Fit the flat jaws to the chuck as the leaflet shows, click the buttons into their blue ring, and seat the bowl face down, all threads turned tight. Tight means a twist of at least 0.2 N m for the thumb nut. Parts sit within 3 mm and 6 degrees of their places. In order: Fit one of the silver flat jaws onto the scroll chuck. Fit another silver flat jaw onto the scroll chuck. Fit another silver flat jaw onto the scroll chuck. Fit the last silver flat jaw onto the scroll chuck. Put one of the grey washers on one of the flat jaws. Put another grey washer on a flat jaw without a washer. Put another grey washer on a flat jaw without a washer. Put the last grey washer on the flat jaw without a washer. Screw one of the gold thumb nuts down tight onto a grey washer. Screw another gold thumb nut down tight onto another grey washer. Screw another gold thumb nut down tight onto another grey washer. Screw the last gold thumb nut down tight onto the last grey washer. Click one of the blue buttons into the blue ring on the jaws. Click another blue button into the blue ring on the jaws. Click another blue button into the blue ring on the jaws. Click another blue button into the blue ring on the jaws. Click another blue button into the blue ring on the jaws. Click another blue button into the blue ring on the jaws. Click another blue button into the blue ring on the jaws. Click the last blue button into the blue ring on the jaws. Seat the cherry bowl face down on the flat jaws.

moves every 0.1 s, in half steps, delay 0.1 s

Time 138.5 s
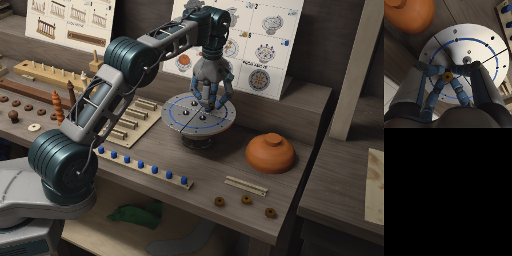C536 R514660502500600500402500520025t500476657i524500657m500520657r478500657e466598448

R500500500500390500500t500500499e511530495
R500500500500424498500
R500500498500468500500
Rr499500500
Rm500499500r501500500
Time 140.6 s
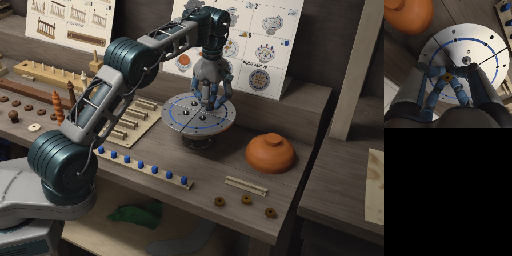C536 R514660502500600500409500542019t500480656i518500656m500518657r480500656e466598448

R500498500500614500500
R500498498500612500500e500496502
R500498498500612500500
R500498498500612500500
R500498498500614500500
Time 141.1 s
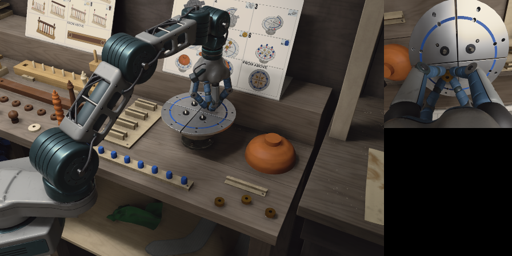C536 R514660502500600501488500599019t500480656i518500656m500518657r480500656e465596449

R500498498500614502500
R499498496500614502500e502498500
R499498496500612500500
R499498496500612500500
R499498496500614502500
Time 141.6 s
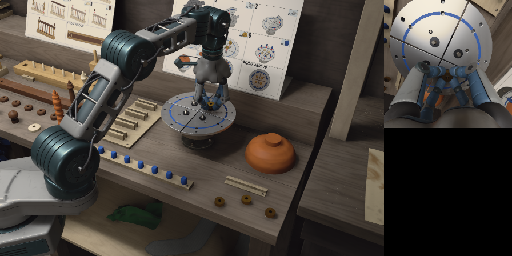C536 R514660503501600500579499562019t500480656i518500656m500518657r480500656e464594449

R497498496500614502500
R496498498500612502500e500498500
R496498498500612500500
R496498498500612500500
R496498498500612500500m501473483
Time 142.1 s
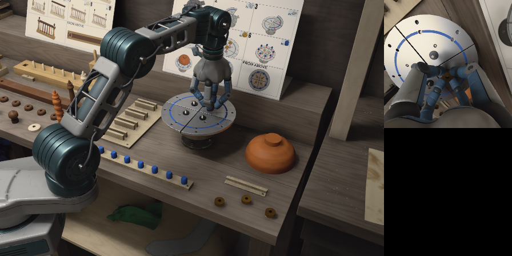C536 R514660502500600500594500465019t500480656i518500656m500518657r480500656e464593450

R496498498500612502500
R496498499500614502500
R496498499500614500500e498496500
R496498499500610500500
R496498499500574500500
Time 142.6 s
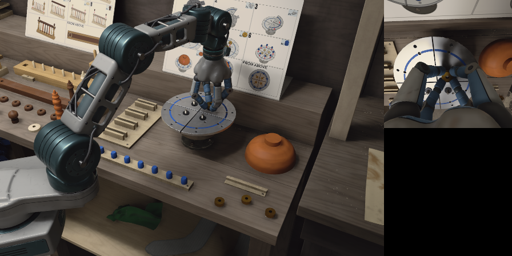C536 R514660502500600500518500402019t500480656i518500656m500518657r480500656e463591451

R496498501500532500500
hold
hold
R498498502500496500500t500513493i481500489m501476486r520500489
R498498502500494500500t500506497i492500496m500490495r509500496
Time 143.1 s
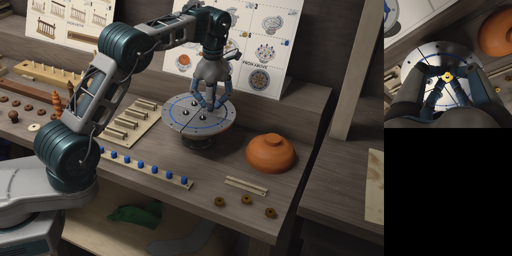C536 R514660502500600500484500401019t500480656i518500656m500518657r480500656e463591451

R496498501500494500500t500499500i501500500m500501500r499500500
R498498502500488500500t500497500i503500500m500503500r497500500
R498498502500454500500t500496500i503500500m500503500r496500500
R498500502500416500500
R500500500500394500500t500499500r499500500
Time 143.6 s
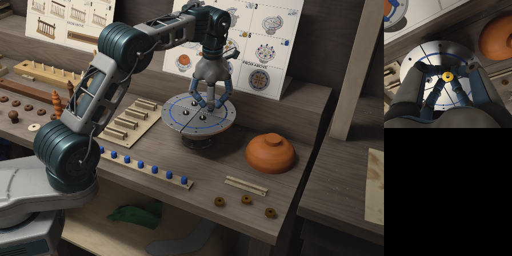C536 R514660502500600500499500400025t500477656i522500657m500521658r477500657e463591451

R500500500500388500500t500501500m500500499
R500500500500388500500i499500499e503510492
R500500500500388500500
R500502498500388502500
R498500500500386502500
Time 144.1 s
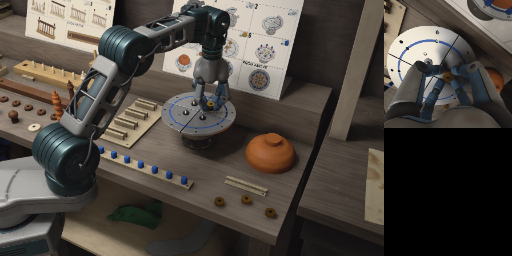C536 R514660502501600500583500444027t500476656i523500657m500523657r476500657e463592450

R500500500500386500500
R500500500500388500500m500499500
R500500500500388500500
R500500500500388500500
R500500500500388500500e502510496
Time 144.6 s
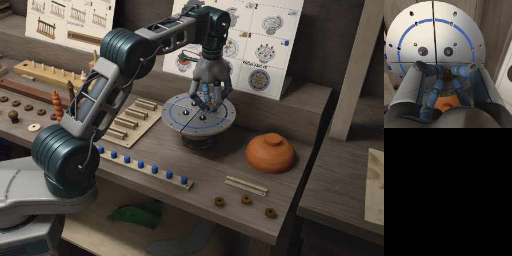C536 R514660502500600500591500541027t500476656i523500656m500523657r476500657e464593450

R498500500500386500500
R500500500500386500500
R498500500500388500500
R500500500500388500500
R500500498500388500500
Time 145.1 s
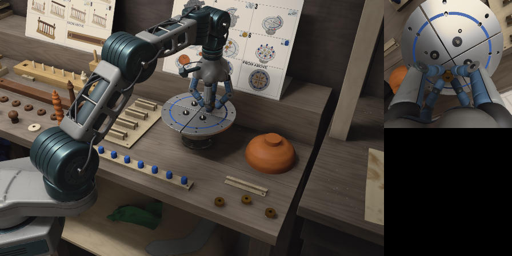C536 R514660502500600500512500599027t500476656i522500656m500522657r476500657e465595449

R500500500500386500500
R500500500500386498500
R500500500500388498500t500499500i502500500m500503500
R500500500500388500500t500499501i503500501r499500501
R500498500500388500500m500503500
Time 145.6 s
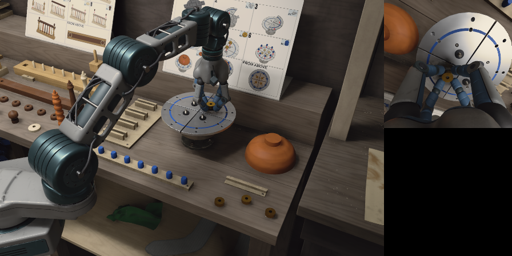C536 R514660502500600500422500562027t500476656i523500656m500522657r476500657e465597448

R500500500500388500500t500499501m500502500e504510499
R500500498500386500500t500499500r499500500e502510498
R500500500500394500500
R500500500500432500500
hold
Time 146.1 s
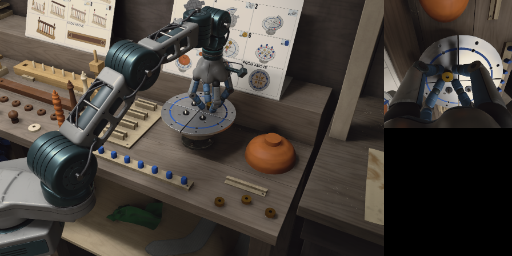C536 R514660502499600500406499467032t500475657i525500657m500526657r475500657e467600448

Ri501500500
hold
hold
hold
Rt500504500i496500500m500496500r504500500
R500500500500504500500e502512496
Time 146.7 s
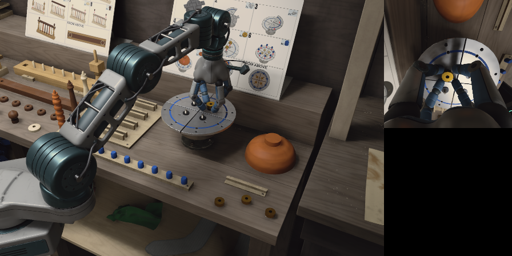C536 R514660502499600500410500457032t500475657i526500657m500526657r475500657e467601448

Rt500505500i496500500m500496500r504500500
R500500500500504500500t500500501i496500500m500495500r505500500
R500500500500504500500t500499500i496500500
R500500500500512500500i498500500m500495500r501500500
R500500500500544500500t500505498i495500498m500496498r505500498
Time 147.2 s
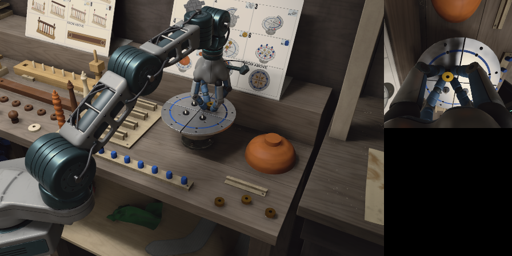C536 R514660502500600500408500460024t500477658i521500658m500520658r479500658e468603447

R500500500500578500500t500512495i485500492m500486492r515500492e489482505
R500500500500600500500t500518491i476500486m500477486r525500486e490472503
R500500500500610500500t500518490i474500484m500474484r527500484
R500498500500614500500t500517491i475500485m500475485
R500498498500612500500
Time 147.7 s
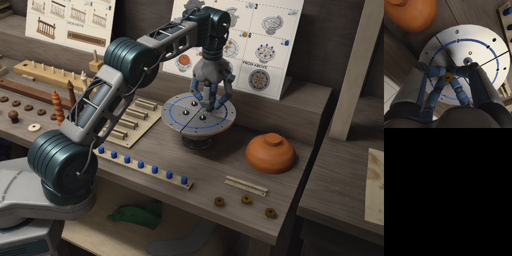C536 R514660502500600500407500537019t500480656i519500656m500518657r481500657e466598448

R500498498500612500500
R500498498500614500500
R498498498500614500500
R498498498500612500500e498498502
R498498498500612502500
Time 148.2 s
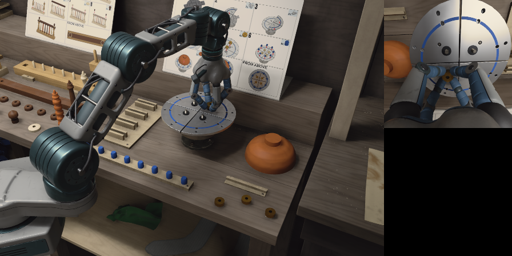C536 R514660502501600501483500598019t500480656i519500656m500518657r481500657e464595449

R498498498500612502500
R498498498500614502500
R498498498500614500500
R498498498500612500500e498496502
R496496498500612500500
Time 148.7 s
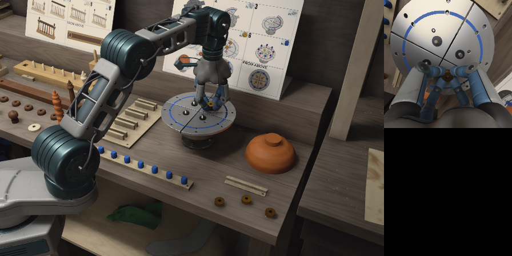C536 R514661502501600500575499566019t500480656i519500656m500518657r481500657e464594450

R496496498500612502500i476501486r526501485
R496498498500614502500
R496496498500614500500i475501486r526501485
R496496499500612500500i475501486r526501485
R496496499500612500500i475501486r526501485e500498502
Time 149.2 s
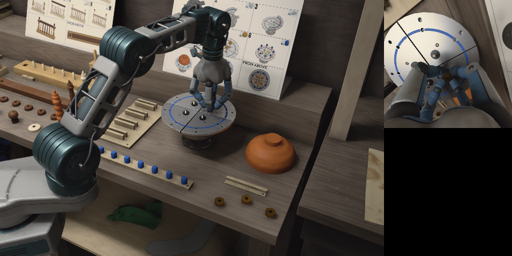C536 R514661502500600500596500470019t500480656i519500657m500518657r481500657e463593450

R496496499500612500500i475502486r526502485
R496496499500612500500i475502486r526502485
R498496500500612500500i475502486r525502485
R498496500500612500500i475502486r525502485
R498496500500606500500i475502486r525502485
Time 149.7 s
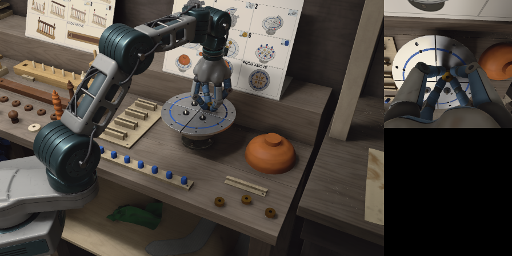C536 R514661502500600499525499403019t500480656i519500657m500518657r481500657e463591451

R498496500500568498500i475502486r526502485
R498496500500526498500i475502486r526502485
Ri475502486r526502485
Ri475502486r525502485
Ri475502486r526502485
Ri475502486r526502485
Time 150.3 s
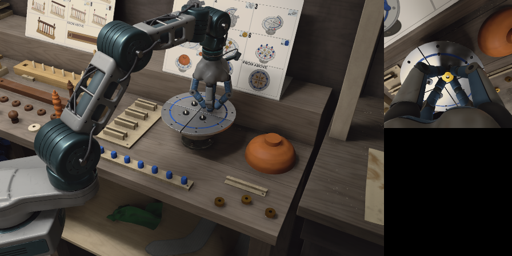C536 R514661502500600500485500401019t500480656i519500657m500518657r481500657e462590452

Rt500513494i481502490m500481490r520502489
R498496500500498500500t500504498i493501497m500493497r507501497
R498496500500496500500t500499500i501500500m500501500r499500500
R498498500500496500500t500497500i503500500m500503500r497500500
R498498500500488500500t500497500i503500500m500503500r497500500
R500498500500452500500
R500500500500414500500t500499500r498500500e507512493
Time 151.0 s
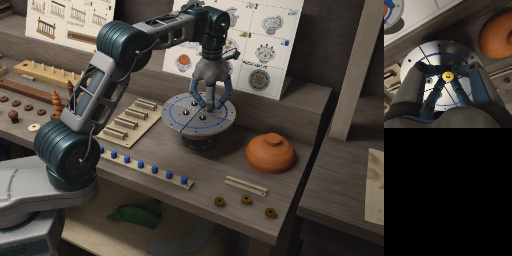C536 R514660502500600500490500401025t500477657i523500657m500521657r478500657e462590452

R500502500500390502500i501500500m500503500r497500500
R500502498500382502500i501500500
R500502500500380500500
R500502500500380500500t500499500i501500500
R500500500500380500500m500501500r499500500
